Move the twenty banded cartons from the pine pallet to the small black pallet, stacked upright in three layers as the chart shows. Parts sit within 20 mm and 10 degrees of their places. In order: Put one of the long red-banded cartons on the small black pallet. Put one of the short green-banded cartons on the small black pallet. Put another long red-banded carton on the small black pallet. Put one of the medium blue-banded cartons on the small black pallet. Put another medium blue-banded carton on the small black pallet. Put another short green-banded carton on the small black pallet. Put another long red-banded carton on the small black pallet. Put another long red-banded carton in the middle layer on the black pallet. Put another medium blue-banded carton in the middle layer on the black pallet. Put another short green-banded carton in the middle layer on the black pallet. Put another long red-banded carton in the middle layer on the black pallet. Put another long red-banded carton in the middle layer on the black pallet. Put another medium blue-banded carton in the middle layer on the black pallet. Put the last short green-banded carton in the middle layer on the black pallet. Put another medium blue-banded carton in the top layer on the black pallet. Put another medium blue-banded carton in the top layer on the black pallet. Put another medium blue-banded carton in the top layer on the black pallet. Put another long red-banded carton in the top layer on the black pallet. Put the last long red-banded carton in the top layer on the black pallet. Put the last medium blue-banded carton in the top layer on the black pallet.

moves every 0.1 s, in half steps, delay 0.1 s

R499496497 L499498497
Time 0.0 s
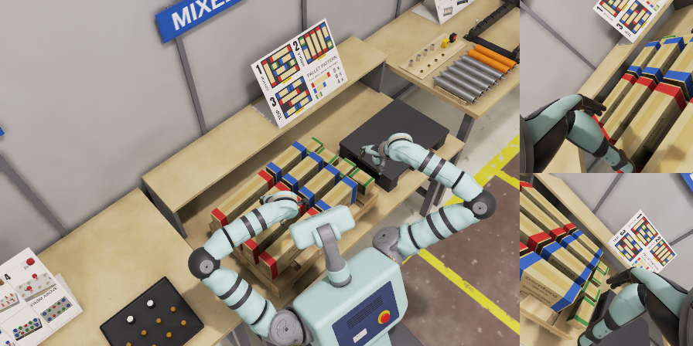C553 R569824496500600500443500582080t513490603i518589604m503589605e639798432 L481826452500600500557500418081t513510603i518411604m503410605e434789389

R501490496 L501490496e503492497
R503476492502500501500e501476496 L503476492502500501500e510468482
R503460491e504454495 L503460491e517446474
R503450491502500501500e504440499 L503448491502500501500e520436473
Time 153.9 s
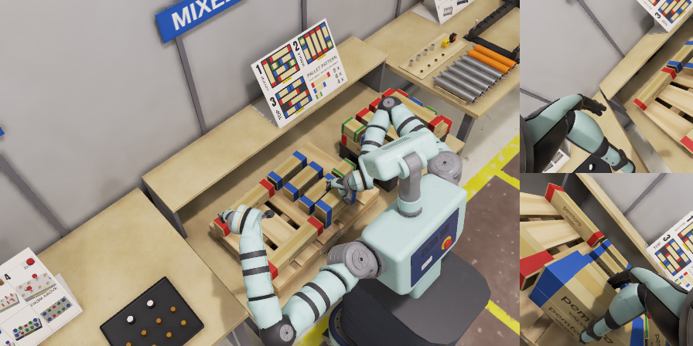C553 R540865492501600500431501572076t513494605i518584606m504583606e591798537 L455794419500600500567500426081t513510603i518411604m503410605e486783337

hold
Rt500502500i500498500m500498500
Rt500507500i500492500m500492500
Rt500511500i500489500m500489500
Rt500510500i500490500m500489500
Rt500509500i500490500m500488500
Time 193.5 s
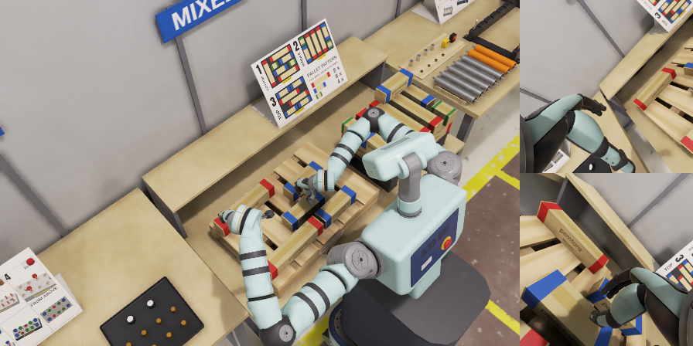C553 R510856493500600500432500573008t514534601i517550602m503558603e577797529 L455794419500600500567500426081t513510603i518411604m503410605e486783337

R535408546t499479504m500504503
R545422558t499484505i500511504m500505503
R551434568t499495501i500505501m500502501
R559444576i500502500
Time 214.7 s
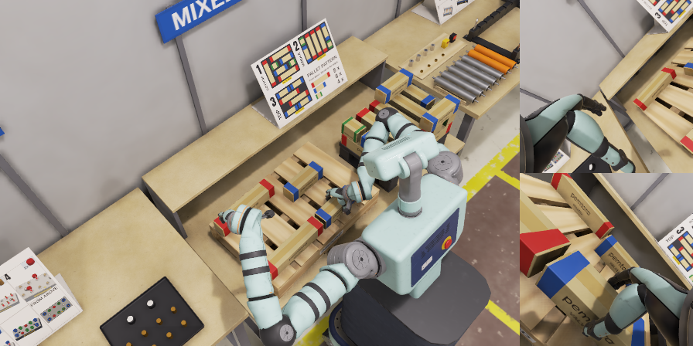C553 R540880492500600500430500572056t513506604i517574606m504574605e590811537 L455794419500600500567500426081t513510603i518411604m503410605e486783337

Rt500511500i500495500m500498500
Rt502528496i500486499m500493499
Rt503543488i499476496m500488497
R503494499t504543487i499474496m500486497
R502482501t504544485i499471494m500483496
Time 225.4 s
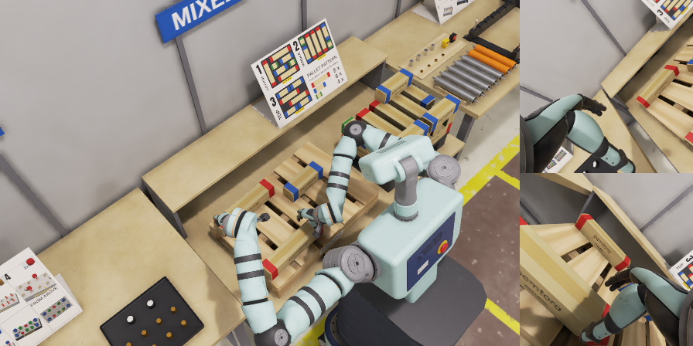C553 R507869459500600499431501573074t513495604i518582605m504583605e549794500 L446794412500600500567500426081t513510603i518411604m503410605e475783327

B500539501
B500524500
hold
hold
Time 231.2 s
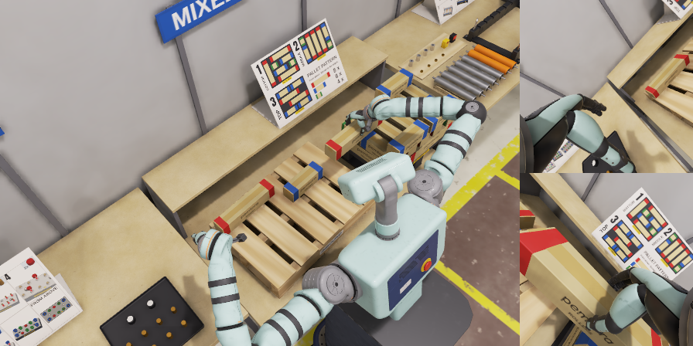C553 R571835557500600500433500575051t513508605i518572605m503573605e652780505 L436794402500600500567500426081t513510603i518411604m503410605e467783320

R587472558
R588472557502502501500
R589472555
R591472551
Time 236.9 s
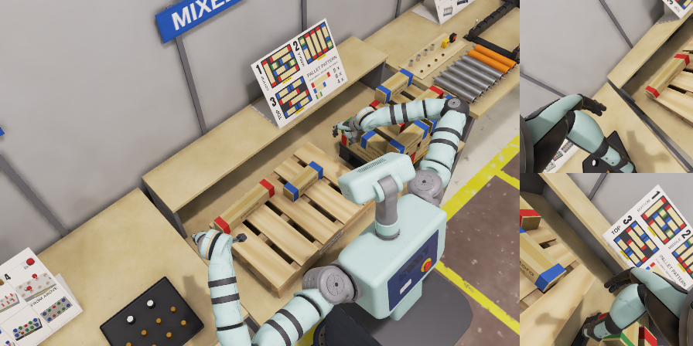C553 R546848545500600500433500574065t512501604i517578605m504579605e633784519 L436794401500600500567500426081t513510603i518411604m503410605e467783320

R409512449499498502500
R408512451e404512527
R407514450502498501500e395510519
R408514448
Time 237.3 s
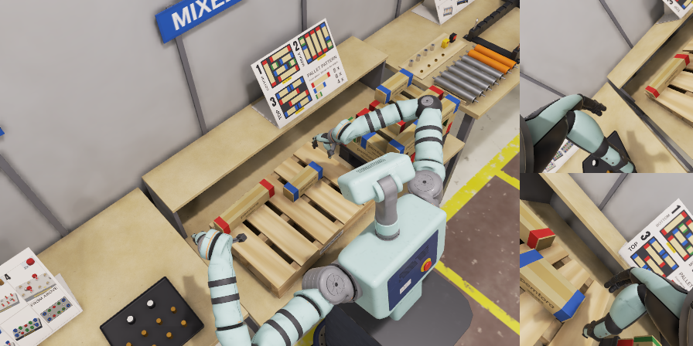C553 R522853533500600500432500574065t512501604i517578605m504579605e613786525 L436794401500600500567500426081t513510603i518411604m503410605e467784320

R409514449
R408512451
R408512451500498500500
R409514449
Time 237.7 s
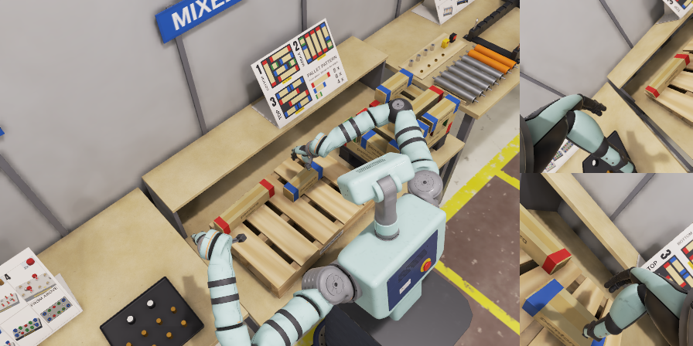C553 R501856522501600500432501573065t512501604i517578605m504579605e589790525 L436794401500600500567500426081t513510603i518411604m503410605e467784320

R409514449e402516472
R408512451501498503500e404518464
R408512451e408522457
R410514451
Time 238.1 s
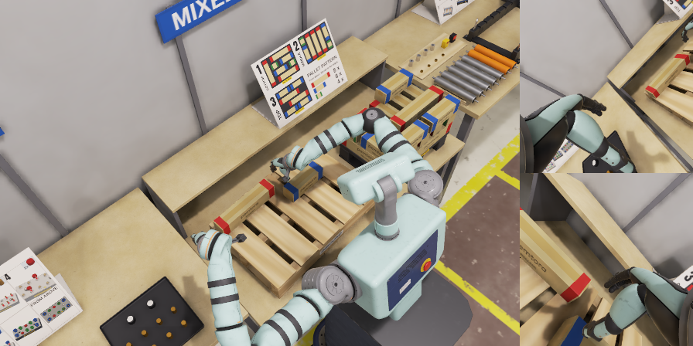C553 R479860511501600500431501573065t512501604i517578605m504579605e567794517 L435794401500600500567500426081t513510603i518411604m503410605e467783319

R410514451
R408516452
R409516453501498503500
R421522457
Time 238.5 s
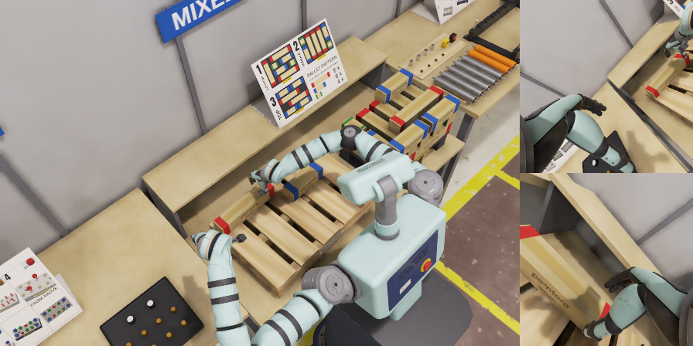C553 R461863502501600500431501572065t512500604i517578605m504579605e548801503 L435794401500600500567500426081t513510603i518411604m503410605e467783320

R434526463
R456526476
R477524489
R492514498
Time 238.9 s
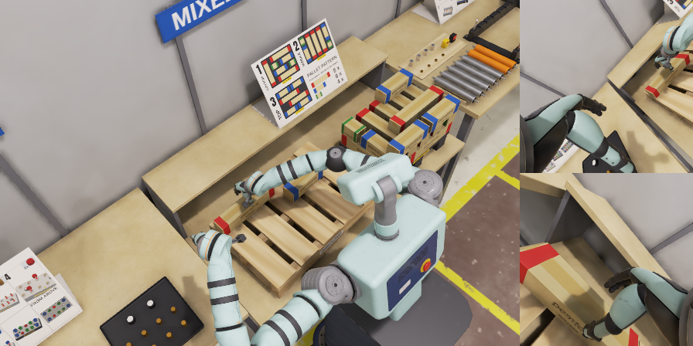C553 R449870496501600500431501572065t512500604i517578605m504579605e539808490 L435794401500600500567500426081t513510603i518411604m503410605e467783320

hold
hold
hold
R506506501t500497500i500502500m500502500
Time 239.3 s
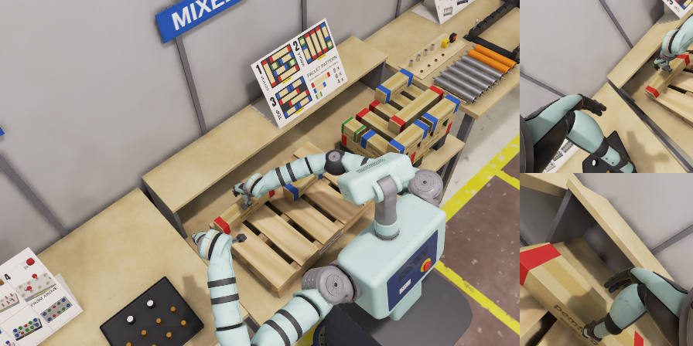C553 R449871497500600500431500572065t512500604i517578605m504579605e539809489 L435794401500600500567500426081t513510603i518411604m503410605e467783320

R506516501t500494500i500505500m500505500
R505526503
R505534503
R504530500
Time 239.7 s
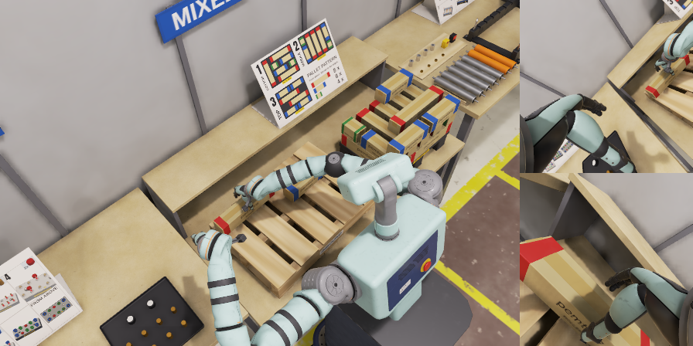C553 R450877497500600500431500572076t512495604i517583605m504583606e539813488 L435794401500600500567500426081t513510603i518411604m503410605e467783320

R504520500
hold
R504500500
hold
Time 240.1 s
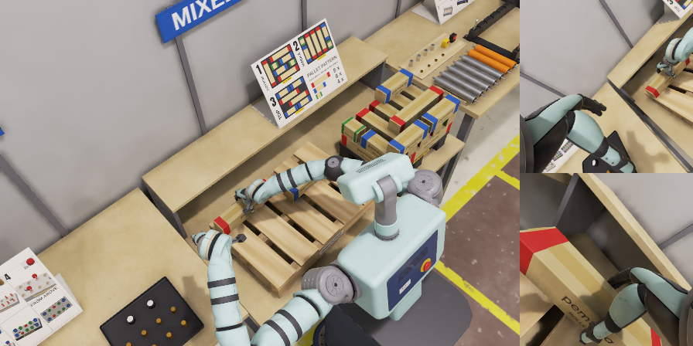C553 R450880497500600500431500572076t512494604i517583605m504583605e538815487 L435794401500600500567500426081t513510603i518411604m503410605e467783320

hold
hold
hold
R504494497
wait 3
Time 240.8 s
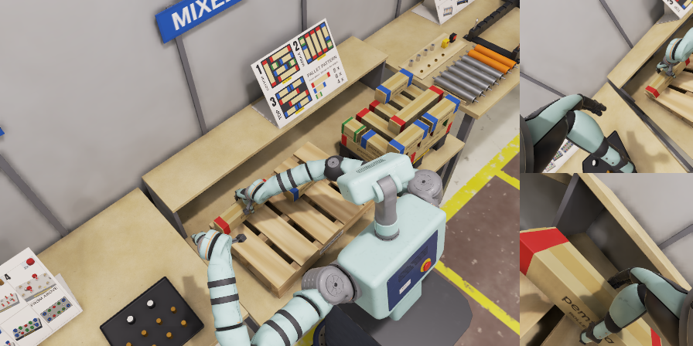C553 R450880497500600500431500572076t512495604i517583605m504583605e538815487 L435794401500600500567500426081t513510603i518411604m503410605e467783320

Rt500506500i500494500m500495500
Rt500512500i500489500m500489500
Rt500512500i500489500m500488500
Rt500512500i500489500m500488500
Rt500512500i500501500m500501500
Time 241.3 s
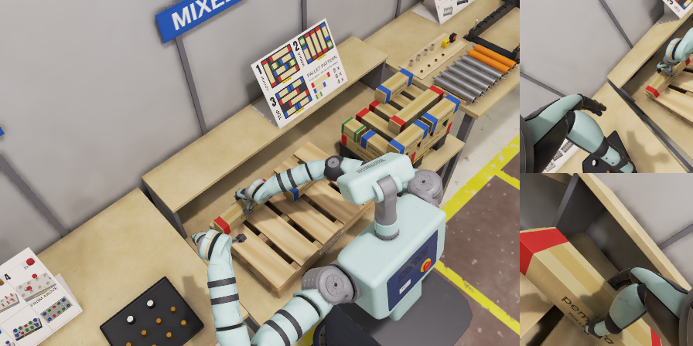C553 R450880497500600500431500572055t512505604i517573605m504573606e538815487 L435794401500600500567500426081t513510603i518411604m503410605e467783320

Rt501516499i500492500m500496499
Rt502532494i500481498m500491498
Rt504541487i499470494m500483496
R504488500
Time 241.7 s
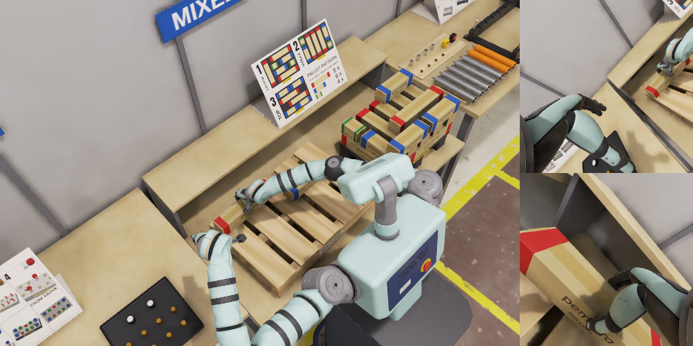C553 R450880497500600500431500572052t512509605i518573605m504574605e538815487 L435794401500600500567500426081t513510603i518411604m503410605e467783320

R504472500t504542486i499469493m500482496e497480505
R508446502
R515420505
R532408516m501483497
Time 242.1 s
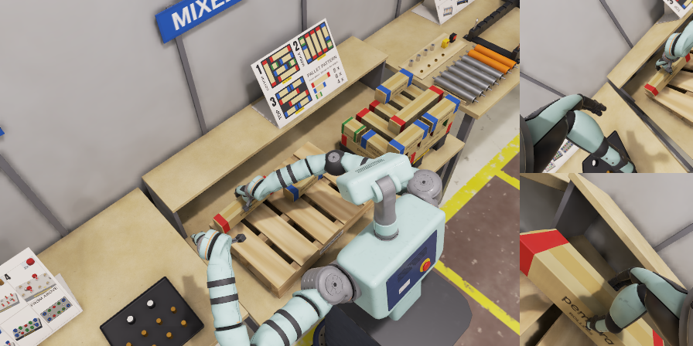C553 R451868498500600500431500572051t513509605i516572605m503573605e540808492 L435794401500600500567500426081t513510603i518411604m503410605e467783320

R556414532
R572428544
R584446550e568454571
R590460553e575462566
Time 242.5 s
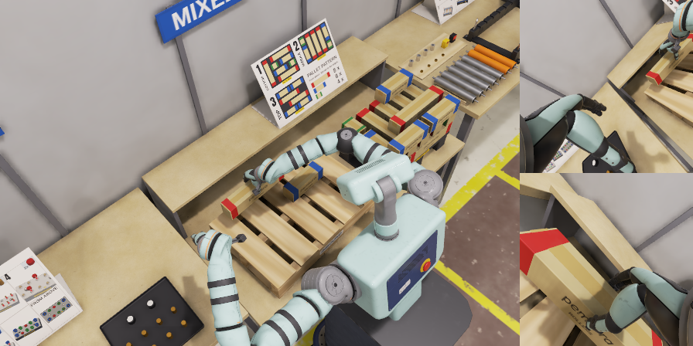C553 R465856506499600500431499572051t513508605i516572605m504573605e554796508 L435794401500600500567500426081t513510603i518411604m503410605e467783320

R592468557e580472559
R592470557e582478551
R593472555499502497500e585478544
R593472555e589480537
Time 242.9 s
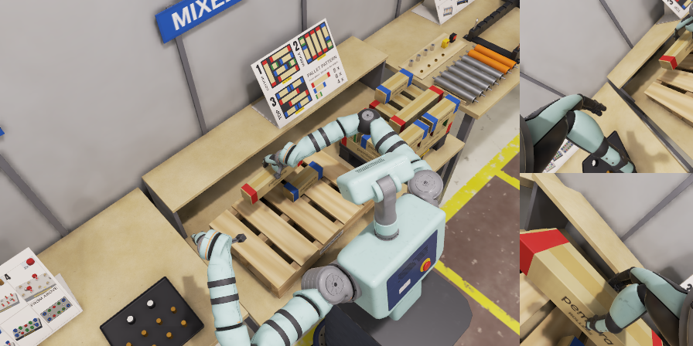C553 R485850518499600500431499572051t513508605i516572605m504572605e573790520 L435794401500600500567500426081t513510603i518411604m503410605e467784320

R592470557e590484531
R592470557500502500500e593482524
R594474558
R592472557t502543486i501470494
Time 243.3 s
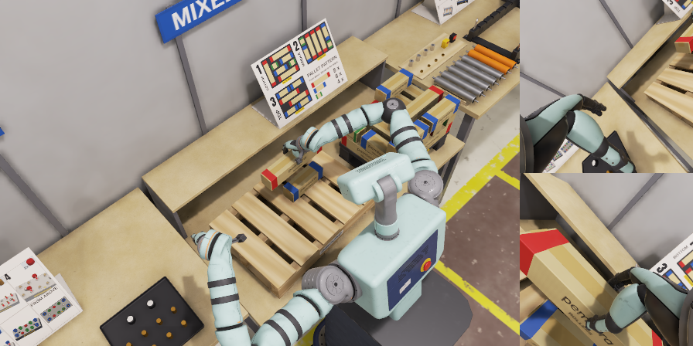C553 R508845531499600500432499573051t513508605i516572605m504572605e595786525 L435794401500600500567500426081t513510603i518411604m503410605e467783319

R593472555499502497500
R593472555
R592470557
R592472557500502500500
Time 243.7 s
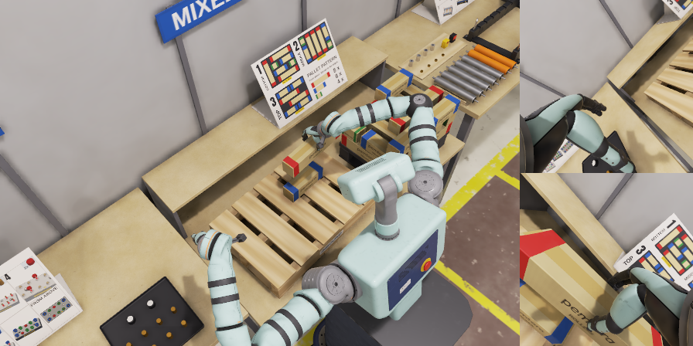C553 R525840542499600500432500574051t511508605i519572605m504573605e616784524 L436794402500600500567500426081t513510603i518411604m503410605e467783319

R592472557
R591470556
R592472554501502498500t506543486
R590472553
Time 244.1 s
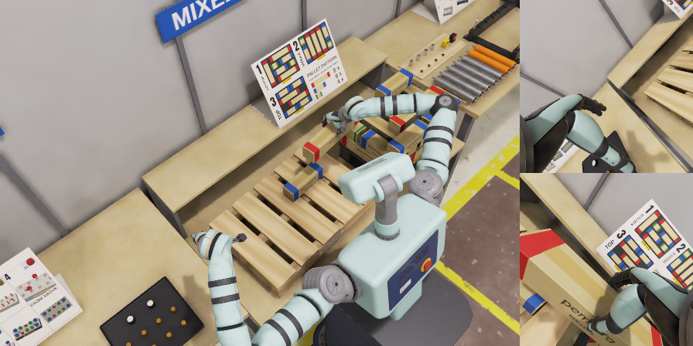C553 R546835554499600500433500574051t510508605i519572605m505573605e634782518 L436794402500600500567500426081t513510603i518411604m503410605e467783319

R589472555500502500500
R589472555
R590472553
R590472553
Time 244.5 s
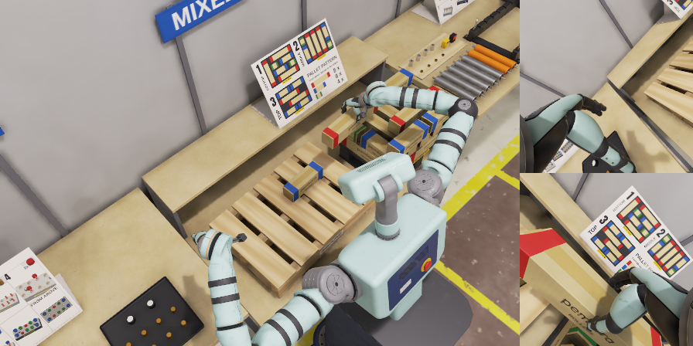C553 R568829567499600500434500575051t511508605i519572605m505573605e646781511 L436794402500600500567500426081t513510603i518411604m503410605e467783320

R590470553501502498500t506543485
R590472553
R590472553500502500500
R586478551
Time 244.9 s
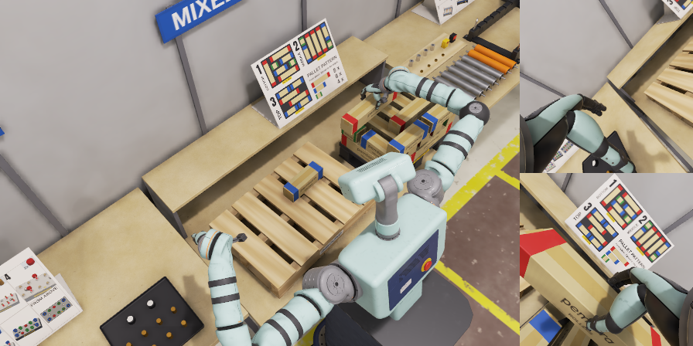C553 R586825578499600500434500575051t512508605i519572605m504573605e651780506 L436794402500600500567500426081t513510603i518411604m503410605e467783320

R581486549
R564498538
R540510522
R521510508
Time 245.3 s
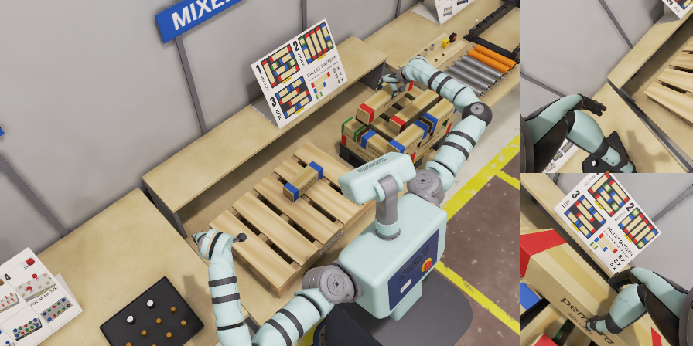C553 R600826586499600499435500576051t512508605i519572605m504573605e652780506 L436794402500600500567500426081t513510603i518411604m503410605e467783320

hold
hold
R499492497
Rt506543485
hold
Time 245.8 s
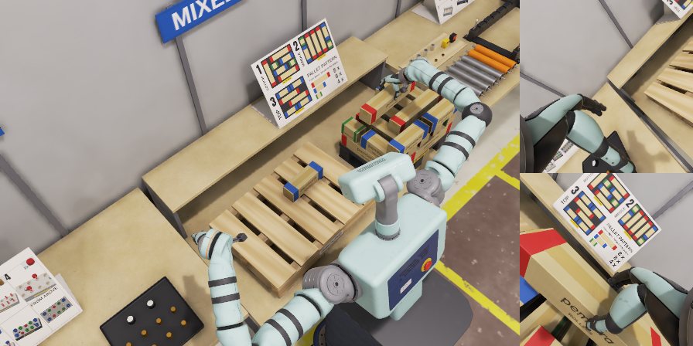C553 R601827587500600500435500576051t512508605i519572605m504573605e652780506 L436794402500600500567500426081t513510603i518411604m503410605e467783320

hold
R500494496
R496494494
hold
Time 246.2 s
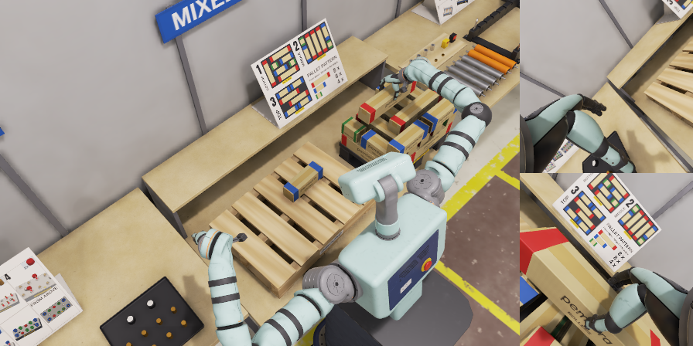C553 R601827587500600500435500576051t515508605i519572605m504572605e652780506 L436794402500600500567500426081t513510603i518411604m503410605e467783320

hold
hold
R502506496500498500500
R501524498
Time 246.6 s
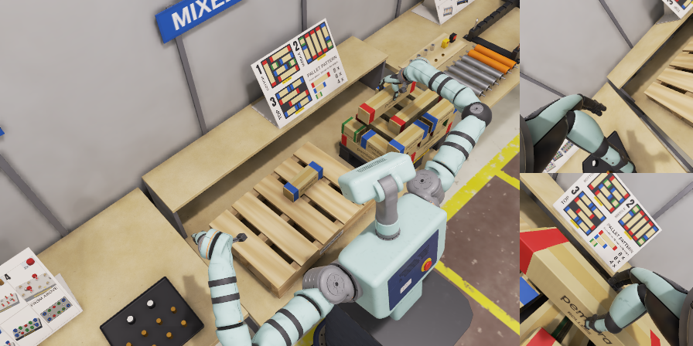C553 R601828587500600500434500575051t515508605i519572605m504572605e652780506 L436794402500600500567500426081t513510603i518411604m503410605e467783320

R501544498500498500500
R501560498
R501564498
R502558496
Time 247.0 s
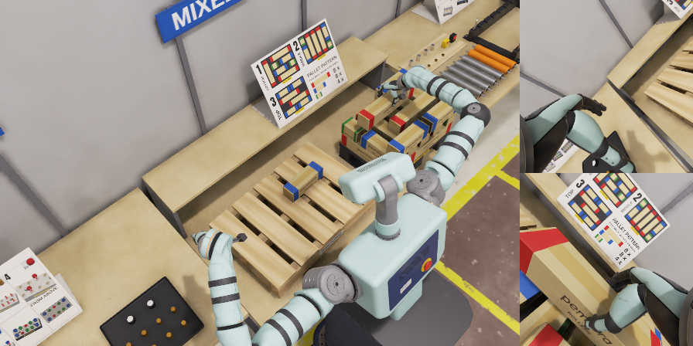C553 R601839587500600499434500575051t515508605i519572605m504572605e651782507 L436794402500600500567500426081t513510603i518411604m503410605e467783320

R502542496
R502524496
R500508496t502543486
hold
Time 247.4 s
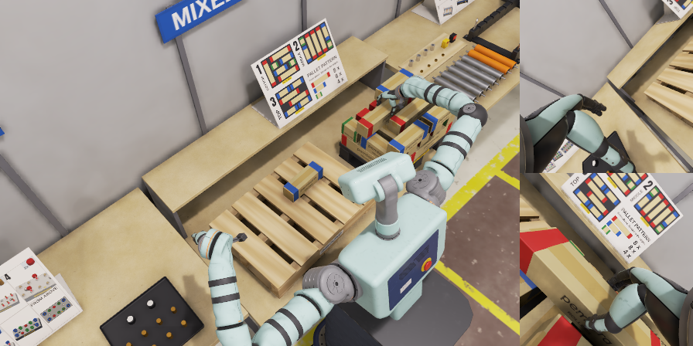C553 R601849587500600500434500575051t515508605i519572605m504572605e650784508 L436794402500600500567500426081t513510603i518411604m503410605e467783320

hold
hold
Rt501523496i499485499m500492499
Rt501500500i500500501m500499500
R501494498t500499500i500501500m500501500
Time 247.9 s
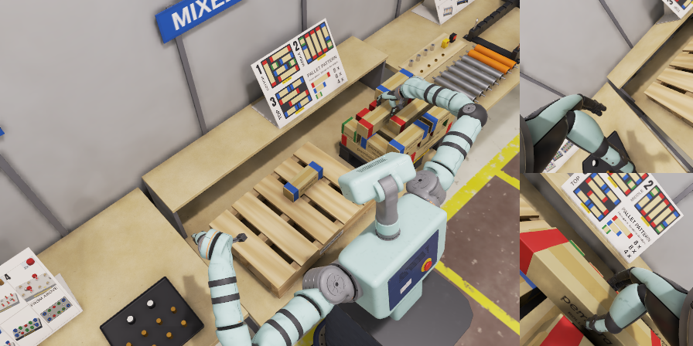C553 R601849587500600500434500575054t514506605i518573606m504573605e650784508 L436794402500600500567500426081t513510603i518411604m503410605e467783320

Rt500499500i500501500m500502500
R501492498t500499500i500502500m500502500
R502488496t500498500i500502500m500503500
R502480496t500491499i500508500m500508500
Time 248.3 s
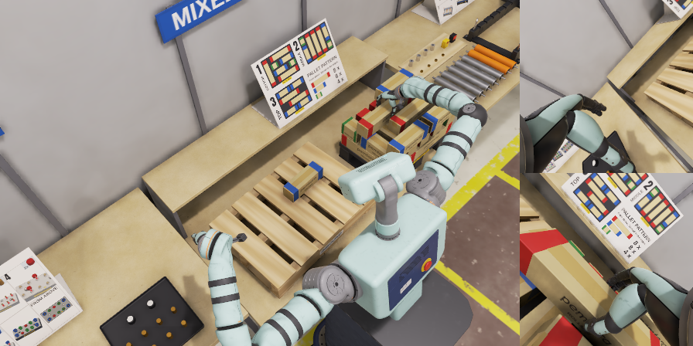C553 R601847587500600500434500575059t514504605i518576606m504576606e650784508 L436794402500600500567500426081t513510603i518411604m503410605e467783320

R499470497t499492500
R494444495t499496500i500504500m500504500
R487422489t499501500i499499500m499499500
R467428472i499497500m499497500
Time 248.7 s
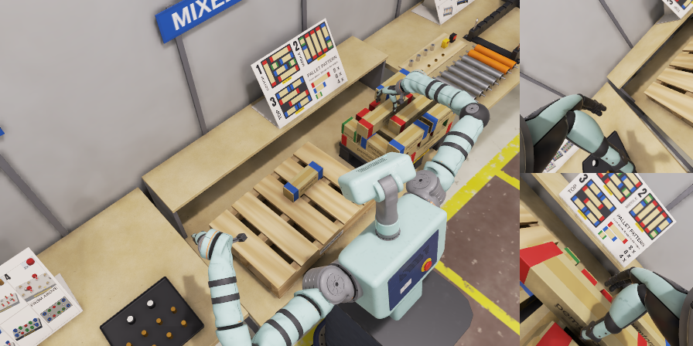C553 R599837586500600500434500575070t513498604i518581606m504581606e652782506 L436794402500600500567500426081t513510603i518411604m503410605e467783320

R443448457i500497500m500497500
R426482446
R418510440500498500500t500501500m500499500
R418526440
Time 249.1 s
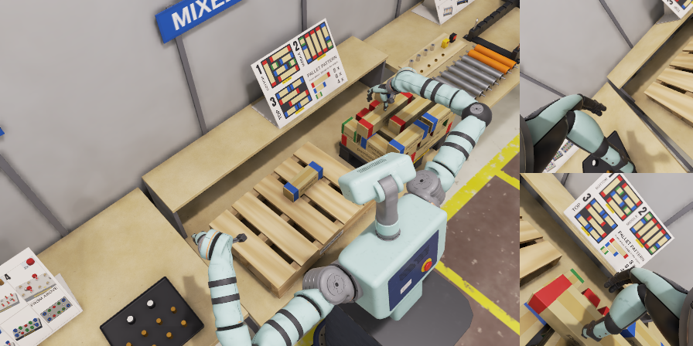C553 R584832575500600500433500575066t513500604i518578606m504579606e651781506 L436794401500600500567500426081t513510603i518411604m503410605e467783320

R420532441
R420534441500498500500
R420534441
R422534441e458512531
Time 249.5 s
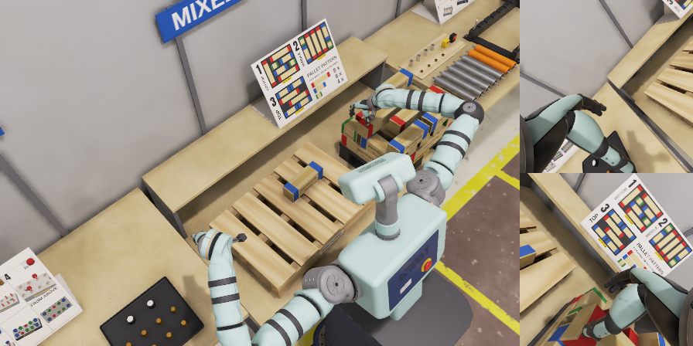C553 R563841561501600500433500574065t513500604i518578606m503579606e646783511 L436794402500600500567500426081t513510603i518411604m503410605e467783320

R423534440e451510532
R420532441500498500500
R420534441
R422534441499498502500
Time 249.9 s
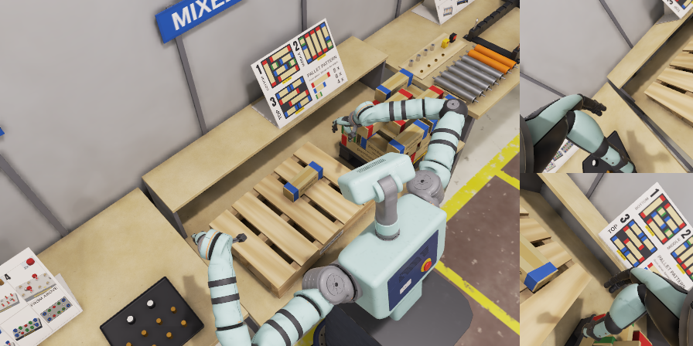C553 R547849550501600500432501573065t513500604i518578606m503579606e634787519 L436794401500600500567500426081t513510603i518411604m503410605e467783320

R422534441499498502500
R422534441500498500500
R422534441
R422536441
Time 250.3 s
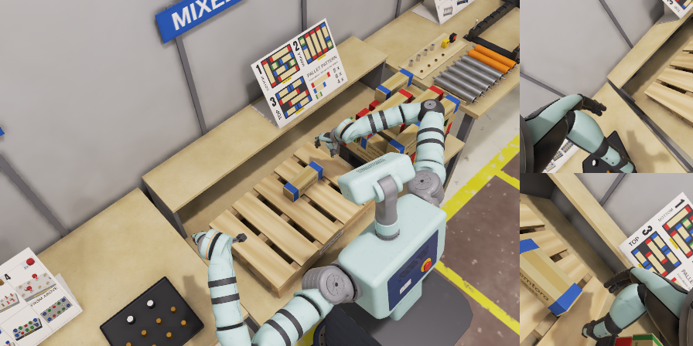C553 R529857538501600500431501573065t513500604i518578606m503579606e617793525 L436794401500600500567500426081t513510603i518411604m503410605e467783320

R424538442
R433538449502498501500
R447538458e434530499
R465536472e453524497
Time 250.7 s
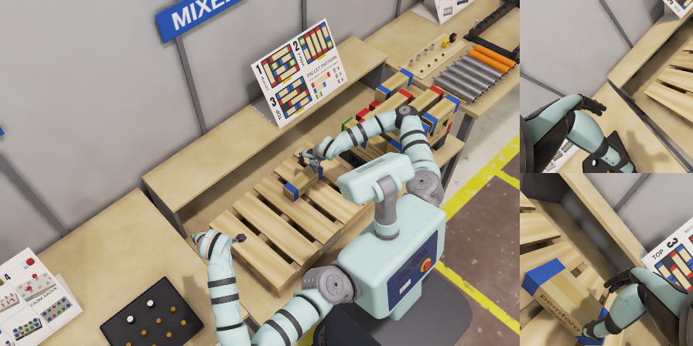C553 R512867526501600500431501572065t513500604i518578606m503579606e600801527 L435794401500600500567500426081t513510603i518411604m503410605e467783320

R483528485499500502500
R495514493
R500502500
hold
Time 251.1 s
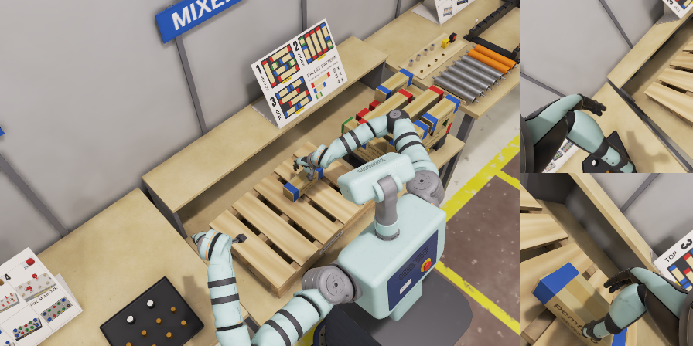C553 R510871525501600500431501572065t513500604i518578606m503579606e596804527 L436794401500600500567500426081t513510603i518411604m503410605e467783319

hold
R503496499
hold
R504496500
R505498503
hold
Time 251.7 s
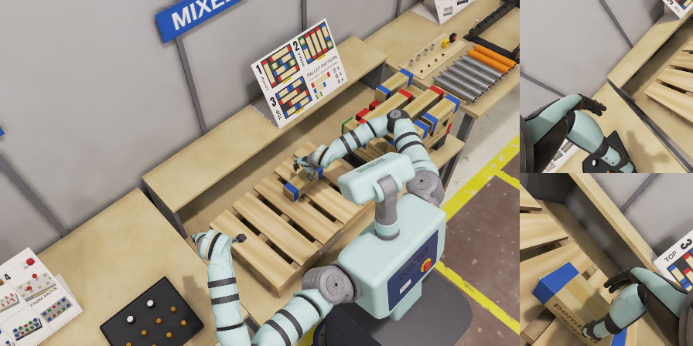C553 R511871525501600500431501572065t513500604i518578606m503579606e596804527 L435794401500600500567500426081t513510603i518411604m503410605e467783320

hold
hold
R503506499t499495500i500505500m500505500
R501516498
R501526498
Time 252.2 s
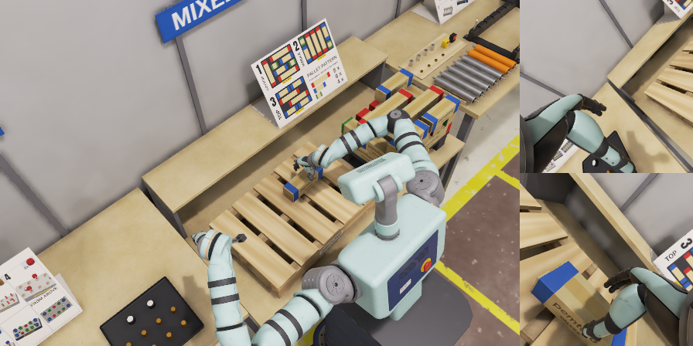C553 R511872525501600500431501572070t513498604i518581606m503581606e596805527 L436794401500600500567500426081t513510603i518411604m503410605e467783320

R501534498t500498500
R501530498501500503500
R503520499
R503510499
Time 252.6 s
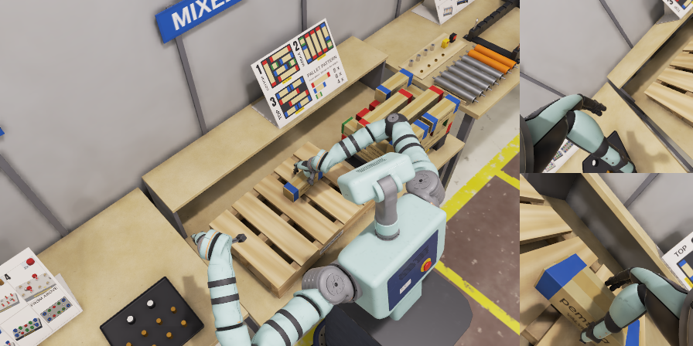C553 R510879525500600500431500572076t513495604i518583606m503583606e595810526 L435794401500600500567500426081t513510603i518411604m503410605e467783320

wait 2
R503496499
Rt500503500i500498500m500498500
Rt500509500i500493500m500492500
Rt500512500i500490500m500489500
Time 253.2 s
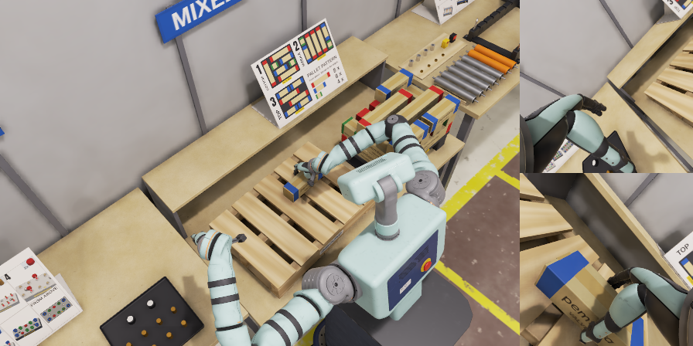C553 R510880525500600500431500572073t513496605i518582606m503582606e595810526 L435794401500600500567500426081t513510603i518411604m503410605e467783320

Rt500512500i500490500m500489500
Rt500512500i500491500m500488500
Rt500503500i499500500m500499500
Rt501519498i499491500m500495499
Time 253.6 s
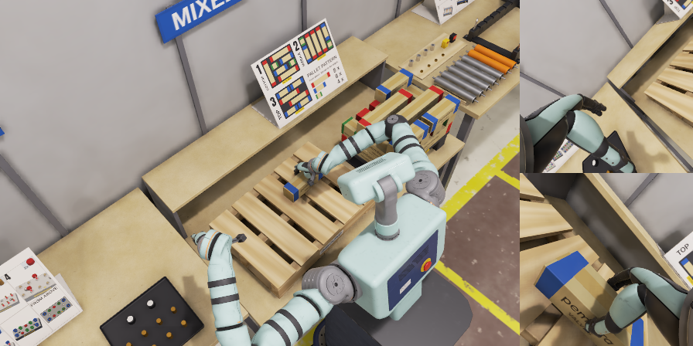C553 R510880525500600500431500572054t513507605i518573606m503573606e595810526 L436794401500600500567500426081t513510603i518411604m503410605e467783320

Rt502536492i499480497m500490497
R503494499t504543487i499473496m500485497
R503482499
R502462501t504543485i500471493m501482496
R505436509
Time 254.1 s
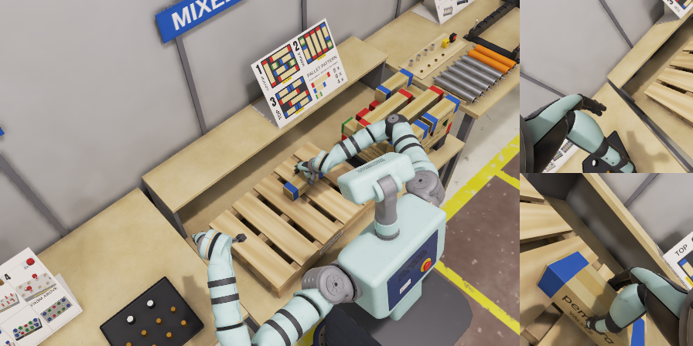C553 R511875526500600500431500572050t513510605i518572606m503573605e596808526 L435794402500600500567500426081t513510603i518411604m503410605e467783320

R509414518
R517412537
R525418559e538448501
R534432575
